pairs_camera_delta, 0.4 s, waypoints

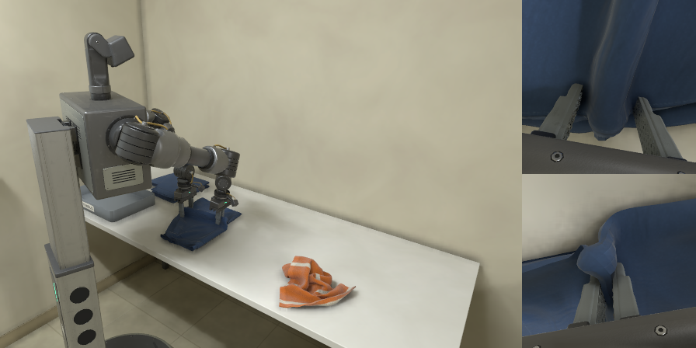R -191 215 1711, -13 91 40, -48 30 -82, 9. L -356 181 1790, -1 94 34, -47 29 -83, 55. Base. Camera 850, 4 -93 -36

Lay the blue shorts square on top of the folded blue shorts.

R: position x=+0 y=+0 z=-1 rotation rx=-0.2 ry=+0.2 rz=-0.4 grip=-4 | L: position x=+0 y=+7 z=+3 rotation rx=-0.1 ry=+0.1 rz=-0.8 | base forward=+0 left=+0 turn_left=+0.1
